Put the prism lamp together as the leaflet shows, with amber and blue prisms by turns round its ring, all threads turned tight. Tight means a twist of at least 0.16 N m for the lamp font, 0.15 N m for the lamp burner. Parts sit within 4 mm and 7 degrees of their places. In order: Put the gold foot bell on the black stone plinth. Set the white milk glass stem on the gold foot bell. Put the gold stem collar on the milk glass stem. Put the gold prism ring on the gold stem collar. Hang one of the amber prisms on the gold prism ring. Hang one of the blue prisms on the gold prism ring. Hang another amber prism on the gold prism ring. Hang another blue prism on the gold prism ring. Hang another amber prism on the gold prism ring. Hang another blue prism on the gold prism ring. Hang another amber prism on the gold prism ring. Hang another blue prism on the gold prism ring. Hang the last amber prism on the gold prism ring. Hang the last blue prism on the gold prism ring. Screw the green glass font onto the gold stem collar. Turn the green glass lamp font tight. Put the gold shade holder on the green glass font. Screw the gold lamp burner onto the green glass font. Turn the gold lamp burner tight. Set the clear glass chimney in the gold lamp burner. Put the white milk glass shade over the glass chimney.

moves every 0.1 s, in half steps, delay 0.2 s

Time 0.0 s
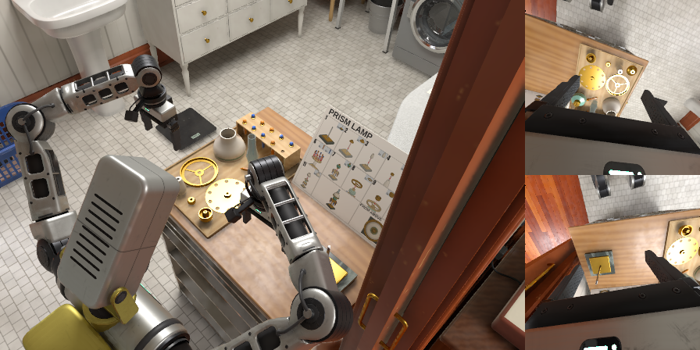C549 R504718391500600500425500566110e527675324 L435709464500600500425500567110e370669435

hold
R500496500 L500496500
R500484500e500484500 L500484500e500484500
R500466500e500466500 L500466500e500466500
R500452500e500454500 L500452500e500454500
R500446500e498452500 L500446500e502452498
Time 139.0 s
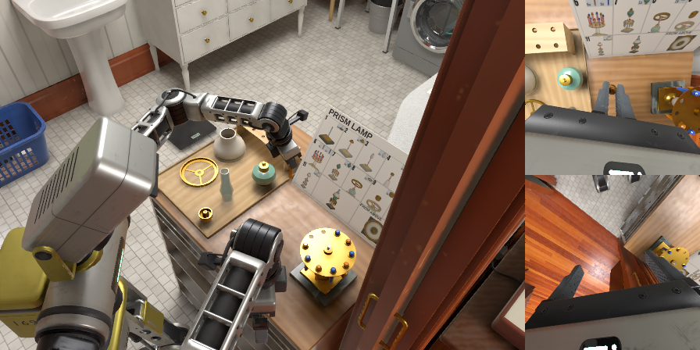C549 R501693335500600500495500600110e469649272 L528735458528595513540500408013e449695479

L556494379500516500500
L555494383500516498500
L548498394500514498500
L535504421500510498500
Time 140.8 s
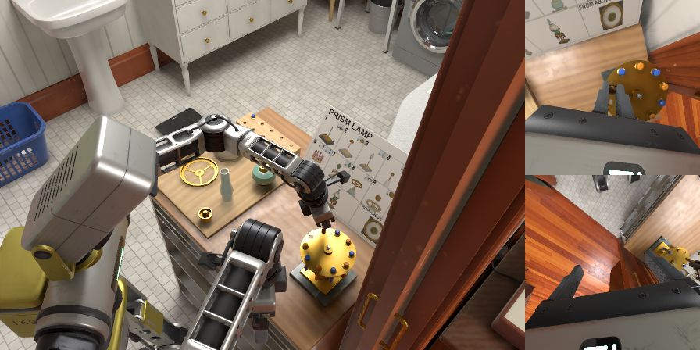C549 R501693335500600500495500600110e469649271 L546748417531595507521500402013e472700458

L500514500
L500508500500500500512
hold
hold
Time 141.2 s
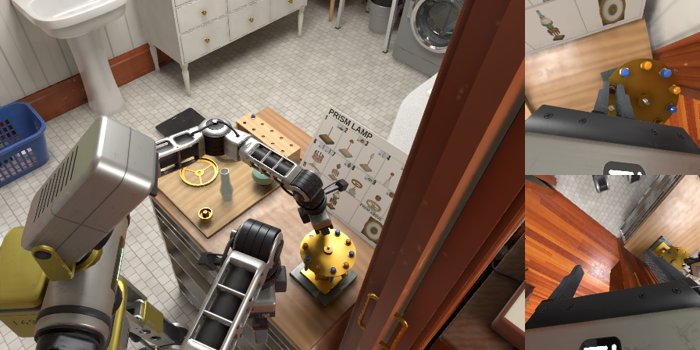C549 R501693335500600500495500600110e469649271 L546752417531595507521500402013e472702458

hold
L500498500
L500484500
L497470506
L486466536502496500500
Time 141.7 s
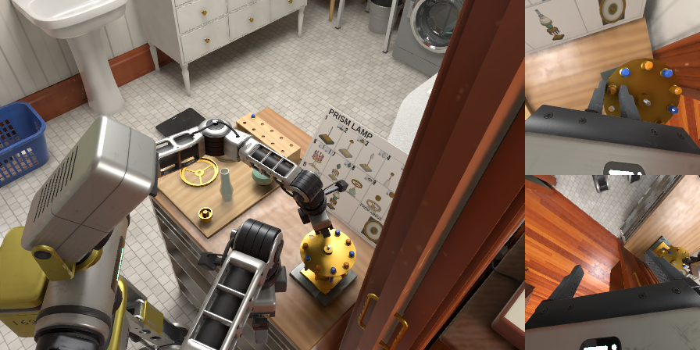C549 R501693335500600500495500600110e469649271 L546751417531595507521500402025e472701458

L474470570502490498500
L465484599502486496500
L459500614502486496503e429494567
L456512620504484496500e423496564
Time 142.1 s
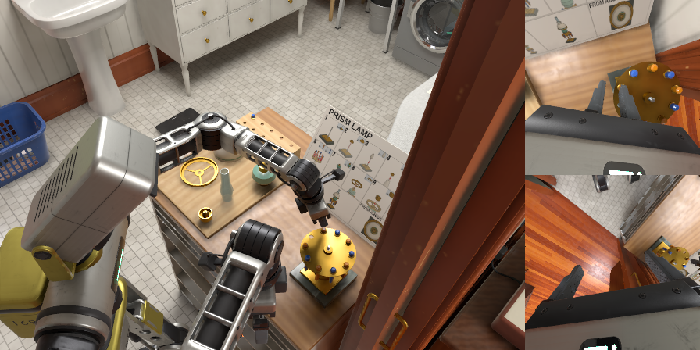C549 R501693335500600500495500600110e469649271 L542745427532594509526501403025e465699467

L456512620504484496500e422498556
L456514618504484496500
L456516620504484496500
L456518620504484496500
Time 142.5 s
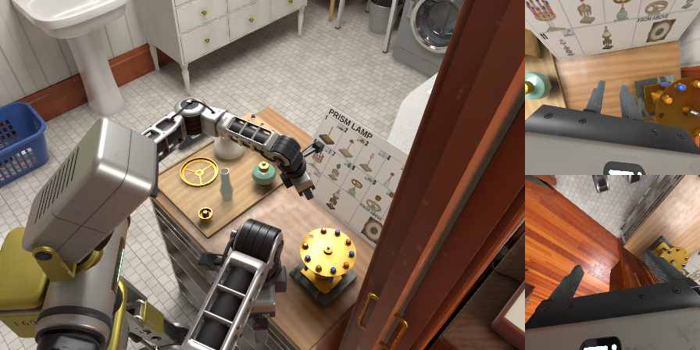C549 R501693335500600500495500600110e469650272 L533747453534593515537501407028e448698479

L456516620503484494500
L456518618503484494500
L456518620504484496500
L456518620504486496500
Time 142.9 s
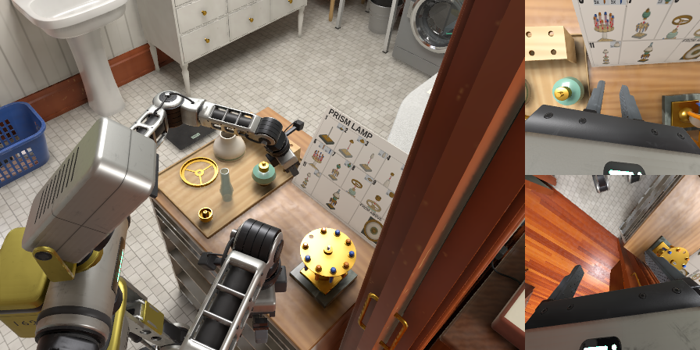C549 R501693335500600500495500600110e469650272 L523751481536591521549501413028e433699485

L456518618504486496500
L456518618504484496500
L456518620503484494500
L456518620503484494500
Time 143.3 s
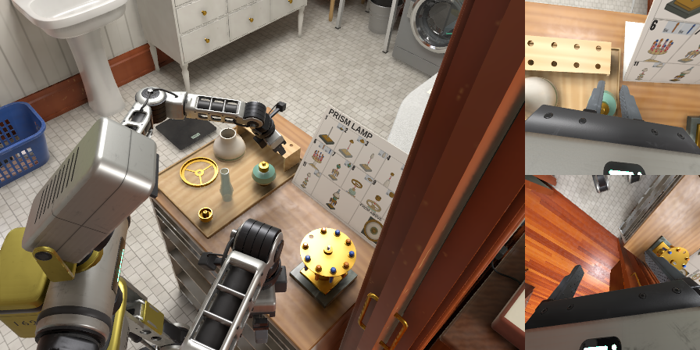C549 R501693335500600500495500600110e469650272 L514755507536589527558502419028e423698487

L456516620505484495500
L456516618505484495500
L456516618504484496500
L457514612504486496500
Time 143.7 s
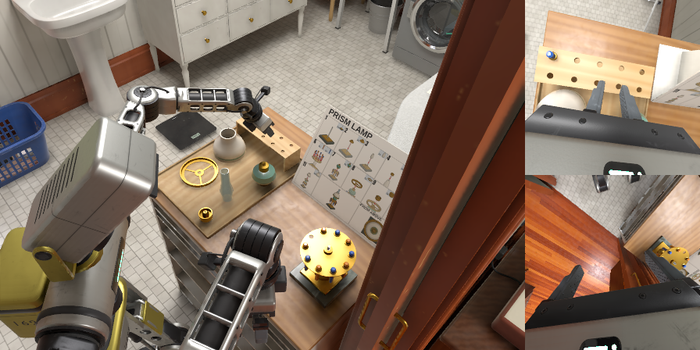C549 R501693335500600500495500600110e469650272 L506759529536587533566501425028e419698488

L461512599504488496500
L472508574504490496500
L483504546
L494502521502496500500
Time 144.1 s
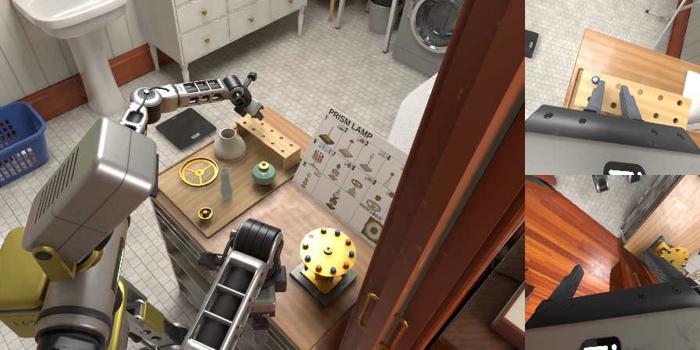C549 R501693335500600500495500600110e469650272 L497762553535585538574500432028e423700487

hold
L502500498500500500500
hold
L500500500
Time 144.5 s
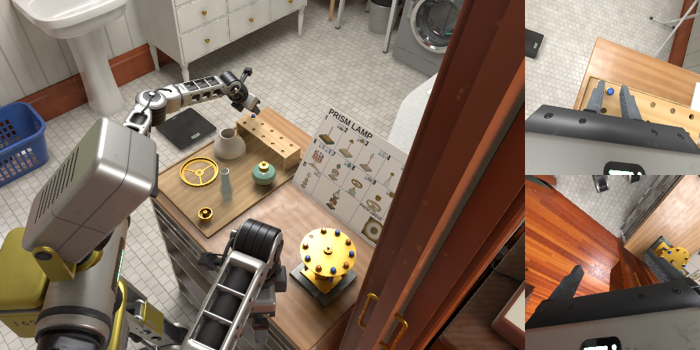C549 R501693335500600500495500600110e469650272 L496762556535585540575500434028e424701487

hold
hold
L500510500
L498518500
L498526502
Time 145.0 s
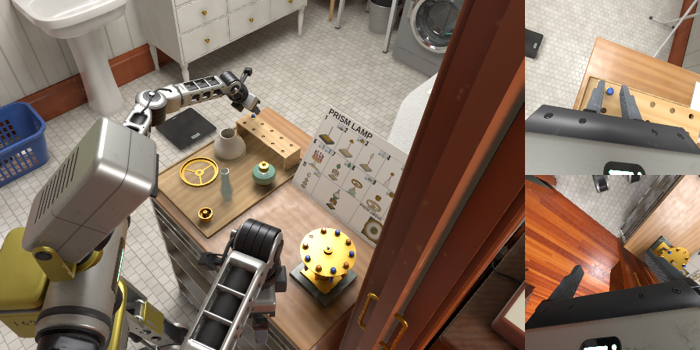C549 R501693335500600500495500600110e469650272 L496763556535585539575500433028e424701487

L500526502
L500520500
L500510500500500500481
hold
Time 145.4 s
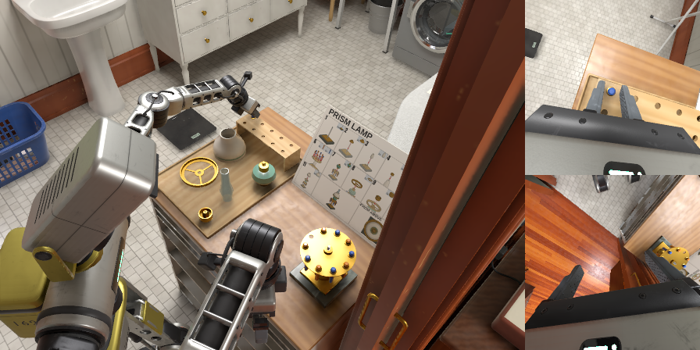C549 R501693335500600500495500600110e469650272 L496768556535585539575500433028e426703486

hold
hold
L500498500
L500486500
L500466500500500500490
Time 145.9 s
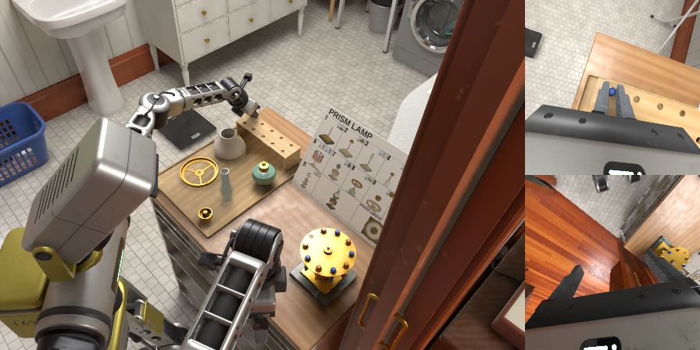C549 R501693335500600500495500600110e469650272 L496768556535585539575500433013e426703486

L500432500
L501406494
L511410460
L523432425500502500500
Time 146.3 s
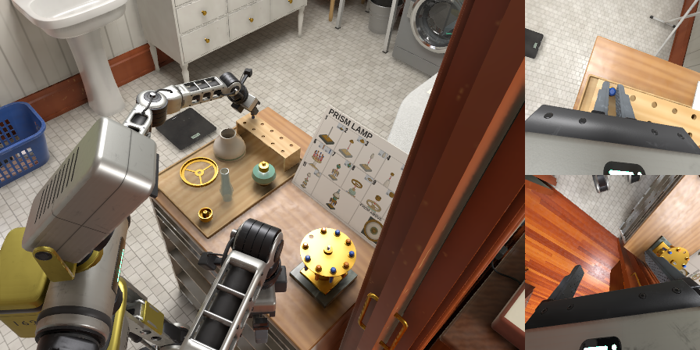C549 R501693335500600500495500600110e469650272 L496758556535585539575500433013e422699487

L532454398500506500500
L536468383
L538478377498506500500
L540482376498506500500
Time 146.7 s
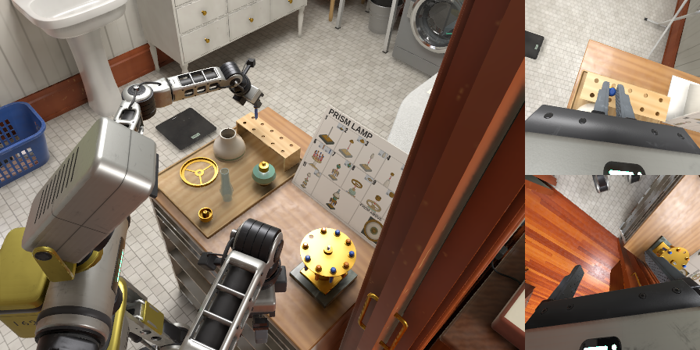C549 R501693335500600500495500600110e469650272 L501744540536585539573500432013e415695488

L540484376498506500500
L540486374500506500500
L538486377500506500500
L538486377498506500500
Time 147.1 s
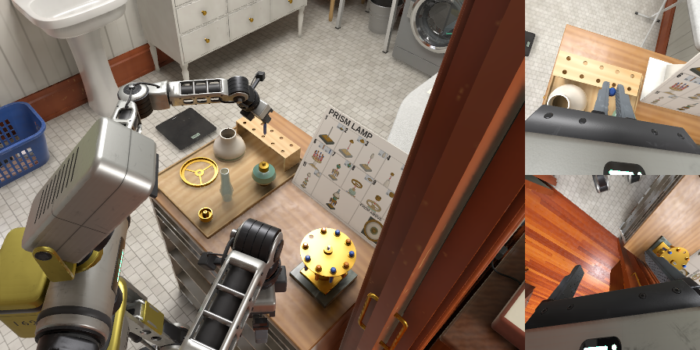C549 R501693335500600500495500600110e469650272 L508740514538585537570500429013e416696488

L538486377
L538488377500504500500e563506490
L538488377500506500500e573502485
L538488379500506500500
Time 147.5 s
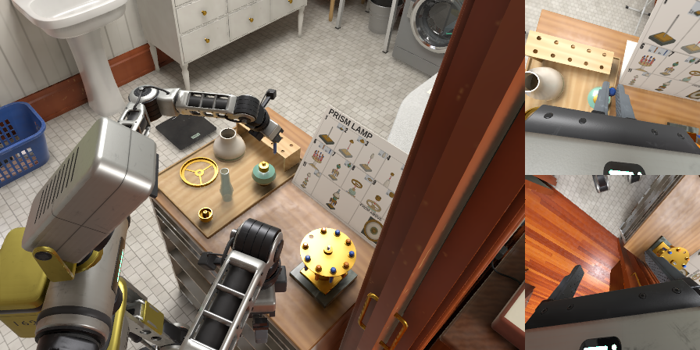C549 R501693335500600500495500600110e469649272 L516737487539585536568500427013e427698487

L538490379500506500500
L538490377500506500500
L538490377498506500500
L538492377498506500500e589502449
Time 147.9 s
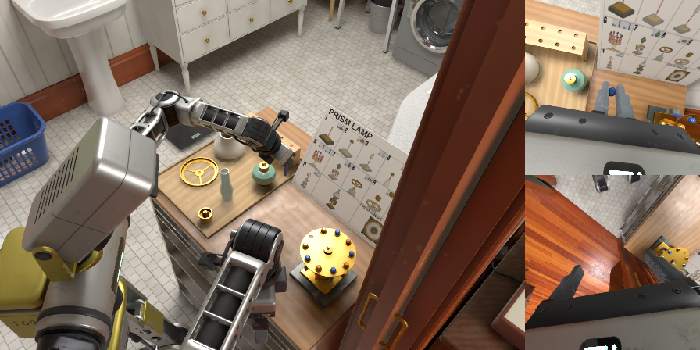C549 R501693335500600500495500600110e469650272 L525734458541585534564500423013e444699481

L538494377500506500500e589496439
L538496379500506500500
L535498385
L530502396500504500500
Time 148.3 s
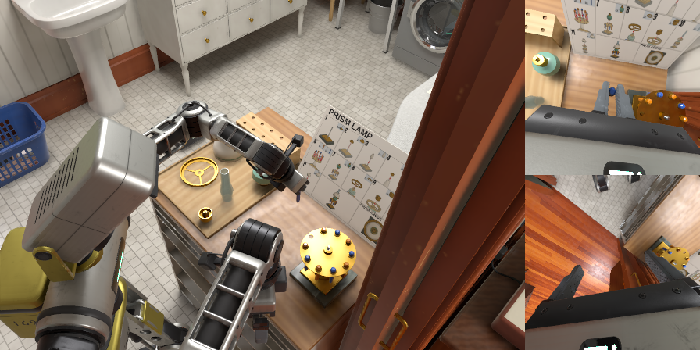C549 R501693335500600500495500600110e469650272 L531733435542585533561500421013e463699468

L521506425
L515510454500504498500
L508508481
hold
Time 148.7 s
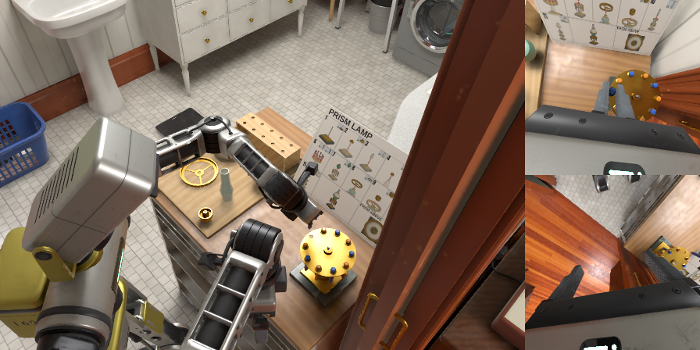C549 R501693335500600500495500600110e469650272 L537733416542585532560500420013e473700456

L500500500
hold
hold
L498508502
L498520502
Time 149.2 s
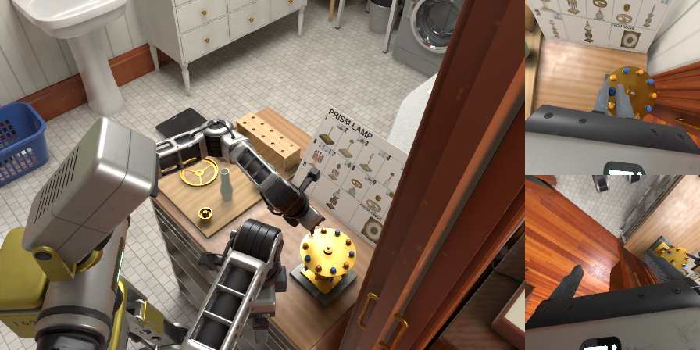C549 R501693335500600500495500600110e469650272 L537734414543585531559500419013e474700456

L500538500
L500554500
L500560500
L500556500
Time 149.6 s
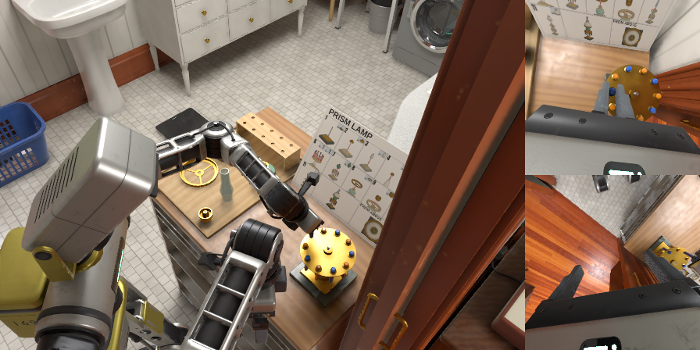C549 R501693335500600500495500600110e469650272 L537743414543585531559500419013e473704456

L500542500
L500528500
L500514500
L500506500500498502512
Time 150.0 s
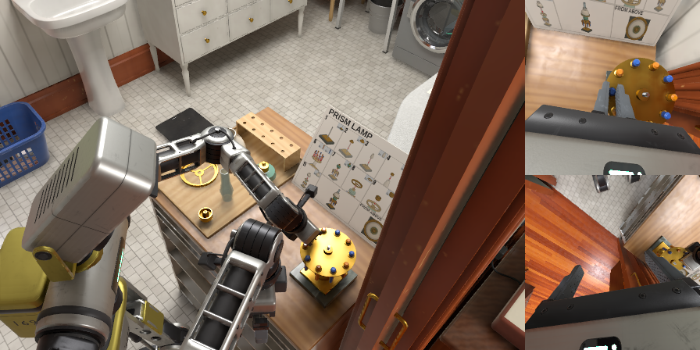C549 R501693335500600500495500600110e469650272 L537751414543585531559500419013e472708456

L500502500
L500500500500500500500
hold
L500496500
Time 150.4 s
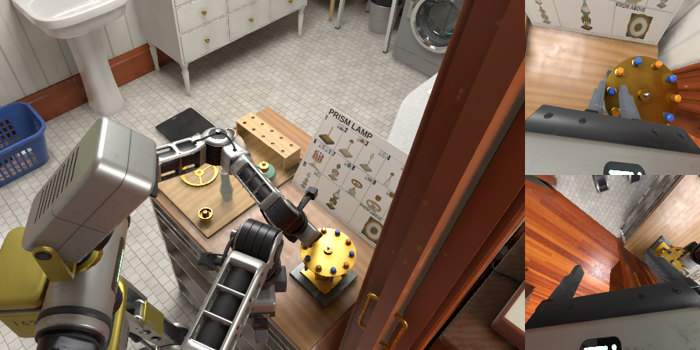C549 R501693335500600500495500600110e469650272 L537752414543585531559500420025e472708456

L500482500
L497468506498498500500
L483468540492486503500
L465478579485470506500
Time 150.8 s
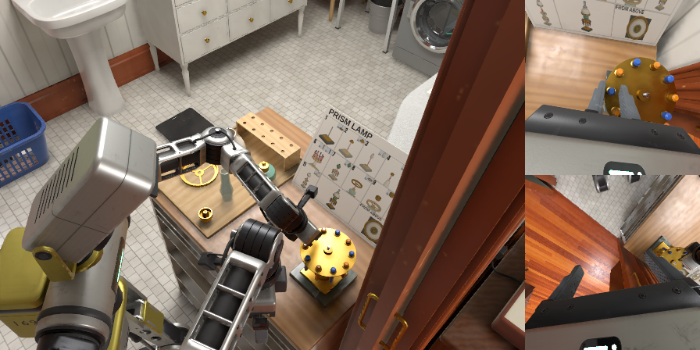C549 R501693335500600500495500600110e469650272 L537748415542585531560500420025e472707457

L452498606479460509500
L447518617477456511527e430494569
L446528621475454513500
L446528621475454511500
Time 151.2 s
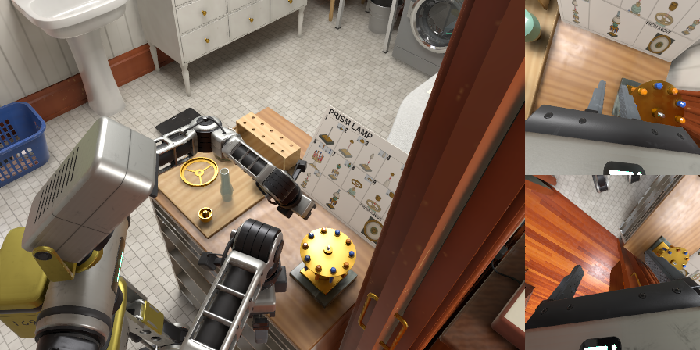C549 R501693335500600500495500600110e469650272 L528747435529591529579494438036e461706469

L446530619477454511500
L446530619477454511500
L448530619475454511500
L449530617477454511500
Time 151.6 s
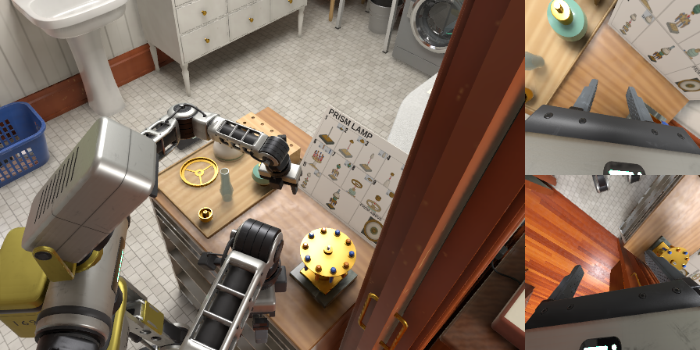C549 R501693335500600500495500600110e469650272 L517754461513597519595493470052e444705480

L451526613477456511500
L454520602479460509500
L465512577485470506500
L480506549493482505500
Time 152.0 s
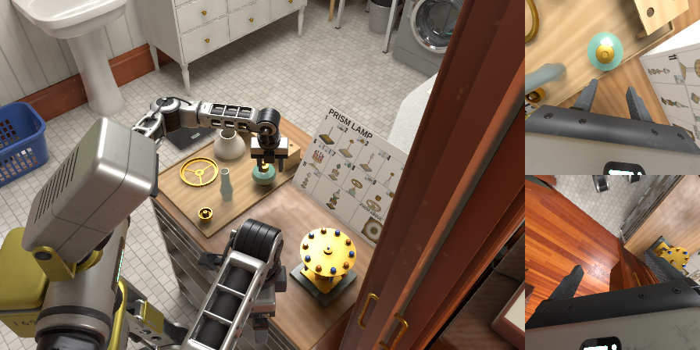C549 R501693335500600500495500600110e469650272 L506759487502600502600498505052e434704485

L493502523496492502500
hold
hold
L500500500
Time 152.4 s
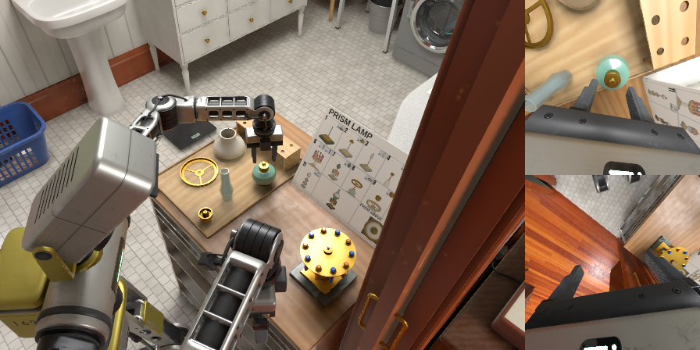C549 R501693335500600500495500600110e469650272 L504760491500600500599500511052e432703485

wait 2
L500508500
L498516500
L498530502
L498540502
L500538502
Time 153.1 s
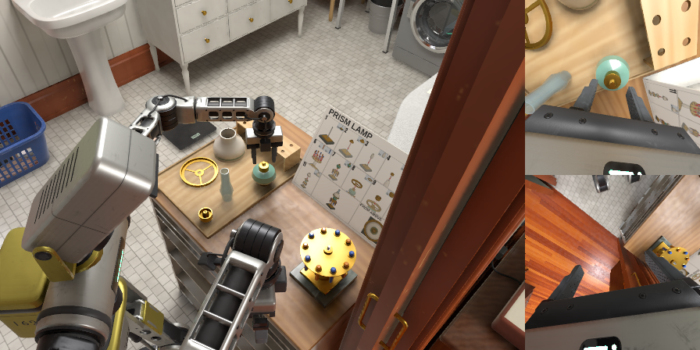C549 R501693335500600500495500600110e469650272 L504763491500600500599500511052e432704485

L500530500
L500518500
L500508500500500500470
L500502500
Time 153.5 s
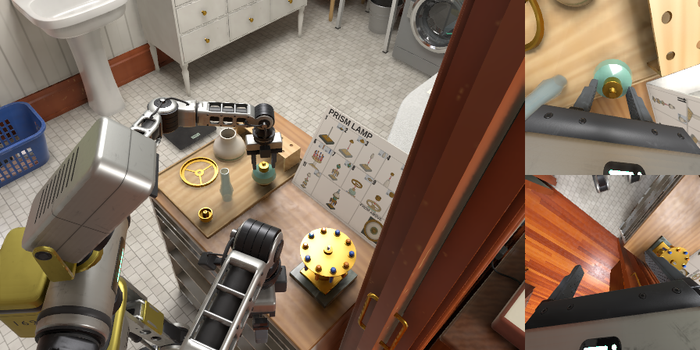C549 R501693335500600500495500600110e469650272 L504769491500600500599500511052e433706484

hold
hold
L500498500
L502486498
L505468491
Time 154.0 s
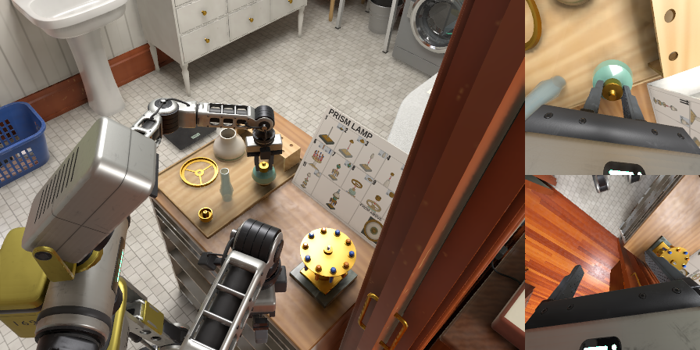C549 R501693335500600500495500600110e469650272 L504770491500600500599500511033e433706484

L516446468500496500500
L529432438500494500500
L540428415500494500500
L547432404500494500500
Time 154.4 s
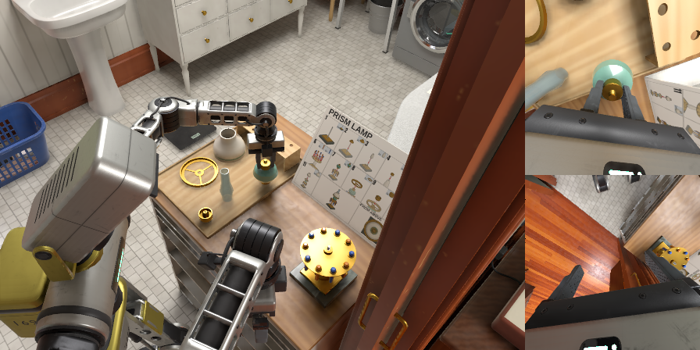C549 R501693335500600500495500600110e469650272 L508758482500600500599500514033e435705484

L549436402500494500500e560490477
L550440397500494500500
L550442397500494500500
L550446395500494500500
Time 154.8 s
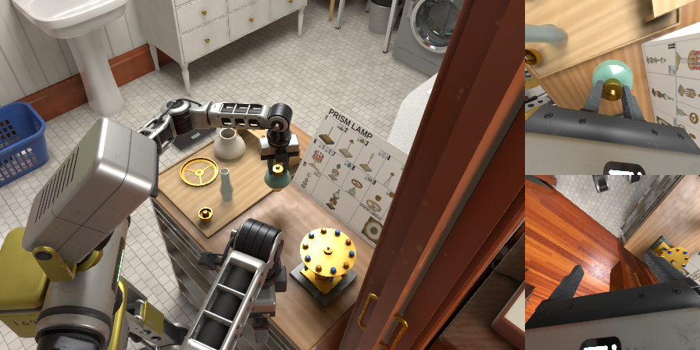C549 R501693335500600500495500600110e469650272 L517747464500600500598500518033e447703479

L552448395500492498500
L552450393500492498500e572476443
L552452391498494500500e573462435
Re500500500 L552456391500494500500e566452430
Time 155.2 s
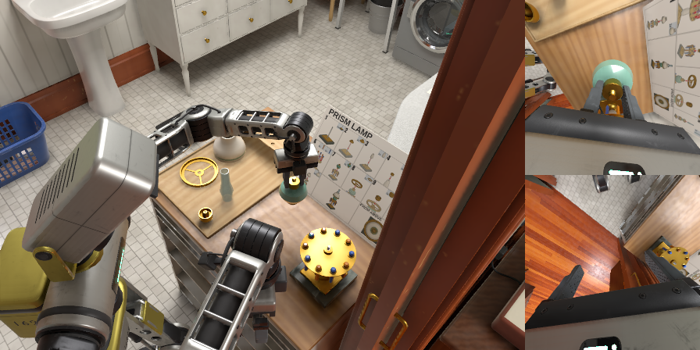C549 R501693335500600500495500600110e469650272 L528736442500600500597500523033e463700468

L554462391500492498500e565456420
L554468391500492498500e560466410
L550478393500494500500
L547488404500494500500
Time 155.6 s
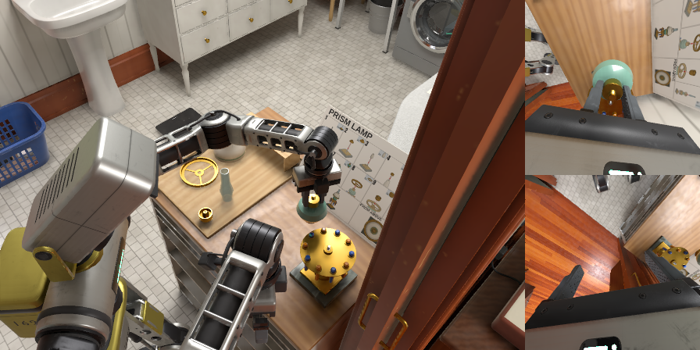C549 R501693335500600500495500600110e469650272 L539728418500600500596500528033e477691451

L534498430500496498500
L521504457500496498500
L510504483
hold
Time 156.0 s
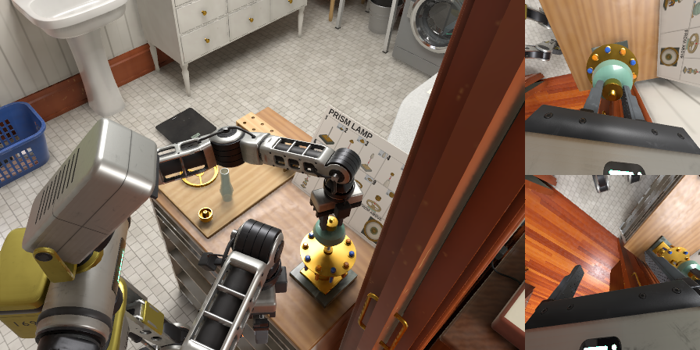C549 R501693335500600500495500600110e469650272 L546727402500600500595500531033e484689435

hold
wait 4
L498504498
L498510498
L500514500
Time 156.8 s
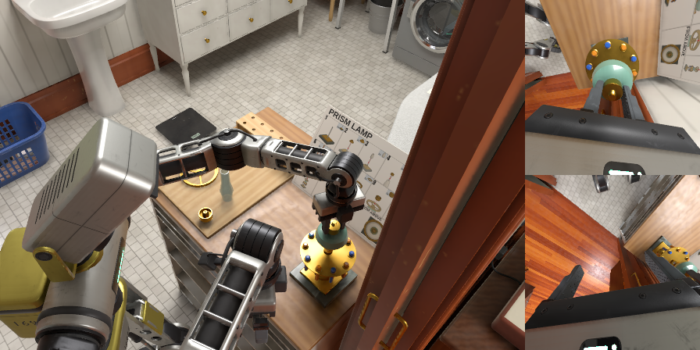C549 R501693335500600500495500600110e469650272 L546727402500600500595500532033e484689434

L500516500
L500514500
L500512500
hold
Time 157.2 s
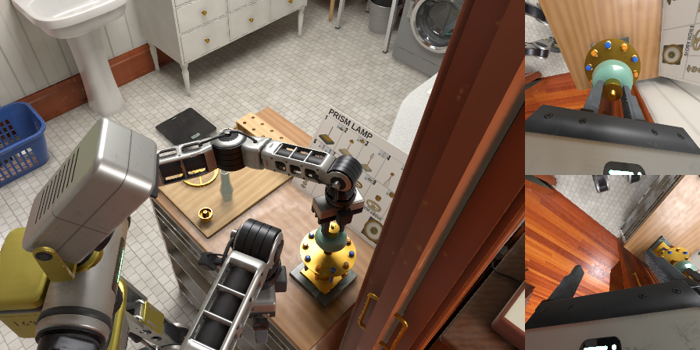C549 R501693335500600500495500600110e469650272 L546731401500600500595500532033e484691435

hold
L500500500500550500500
L500500500500600500500
L500500500500622500500
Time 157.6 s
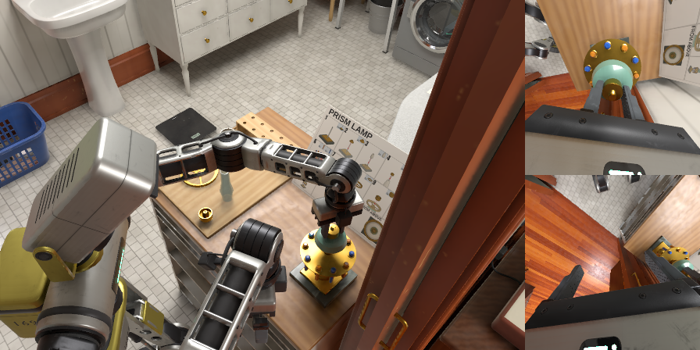C549 R501693335500600500495500600110e469650272 L546732402500600500598500519033e484691435

L500500500500622500500
L500500500500622500500
L500500500500622500500
L500500500500624500500
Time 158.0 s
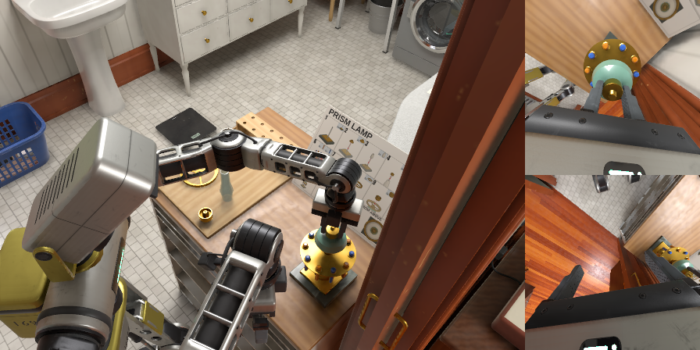C549 R501693335500600500495500600110e469650272 L546732402500600500583500445033e484691435

L500500502500624500500
L500500502500622500500
L500500502500622500500
L500500502500622500500
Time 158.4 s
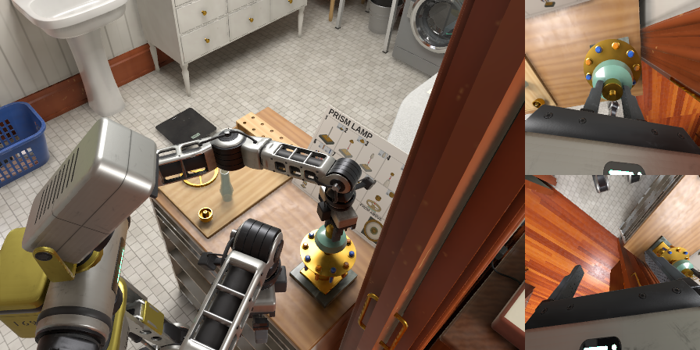C549 R501693335500600500495500600110e469650272 L546732402500600500497500400033e484690435

L500500502500622500500
L500500502500622500500
L500500502500622500500
L502500500500622500500
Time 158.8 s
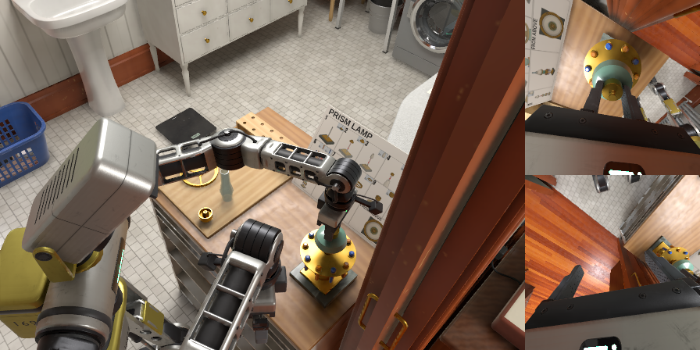C549 R501693335500600500495500600110e469650272 L546732402500600500428500431033e484690435

L502500500500624500500
L502500500500624500500
L502500500500622500500
L502500500500622500500
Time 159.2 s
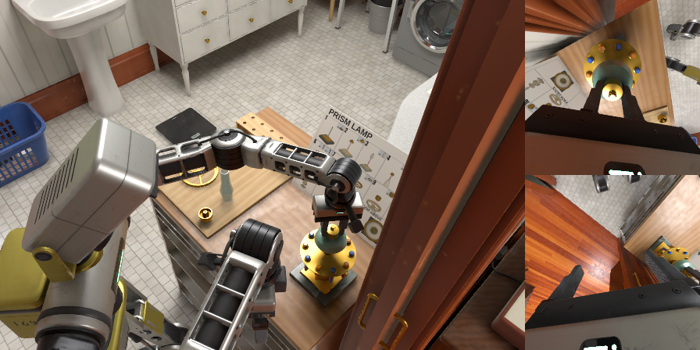C549 R501693335500600500495500600110e469650272 L546732402500600500401500514033e484689435

L502500500500622500500
L502500500500622500500
L502500500500622500500
L500500500500624500500
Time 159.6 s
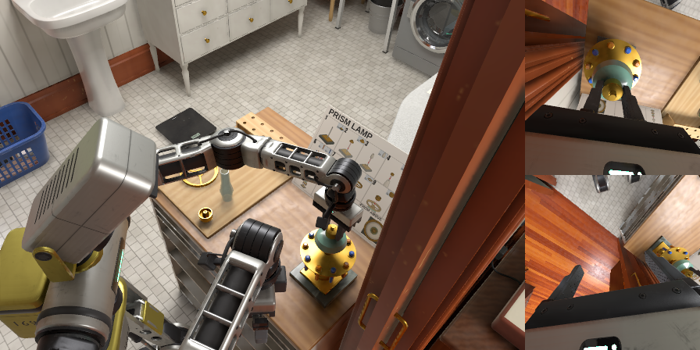C549 R501693335500600500495500600110e469650272 L546732402500600500449500586033e484689435

L500502500500616500510
L500502500500574500509
hold
hold
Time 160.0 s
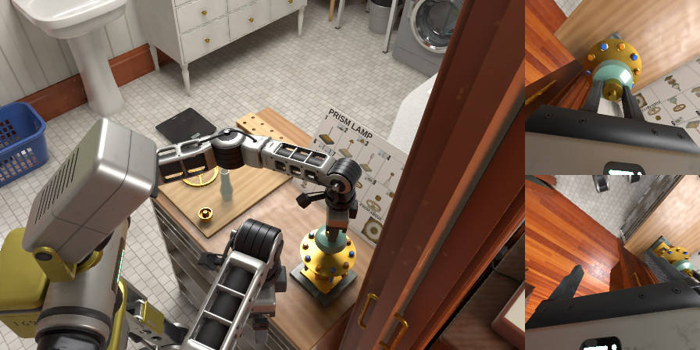C549 R501693335500600500495500600110e469650272 L547732402500600500530500595043e484689435

hold
hold
L500500500500450500500
L502500500500400500500
L502500500500380500500
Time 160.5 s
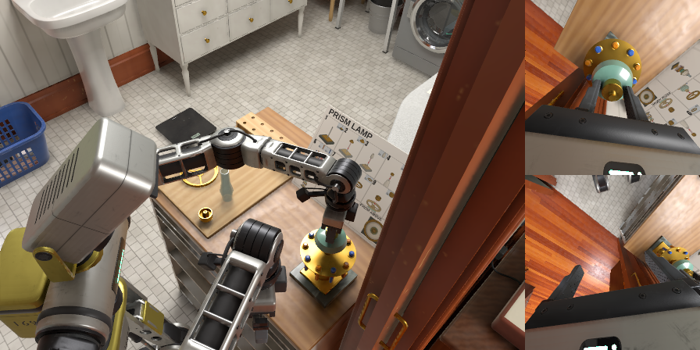C549 R501693335500600500495500600110e469650272 L546732402500600500522500598042e484689435

L500500500500378500500
L500500500500378500500
L500500502500378500500
L500500500500376500500
